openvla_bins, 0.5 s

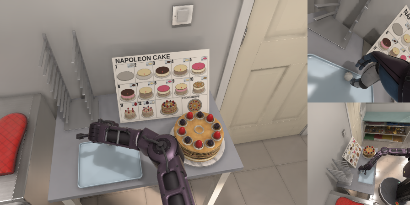R -187 141 1014, 0 65 76, 10 -75 65, 33, tips 12 16 104, 19 62 105, 5 62 105, -8 34 55, -18 33 50. Base. Camera 1721, -1 -65 -76

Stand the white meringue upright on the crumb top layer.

128 130 130 133 129 127 105 128 128 128 128 128 128 128 128 128 128 128 128 128 128 128 128 128 128
